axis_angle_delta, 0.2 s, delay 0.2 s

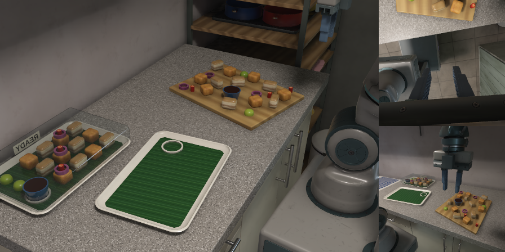R 239 -270 276, 0 0 -100, 0 -100 0, 35. Camera -81 850 682, 48 -70 -53, -82 -57 0

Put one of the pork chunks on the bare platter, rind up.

position: 8.6 -4.3 -0.1; rotation: -0.15 -0.02 0.99 2.4; gripper: 3.6
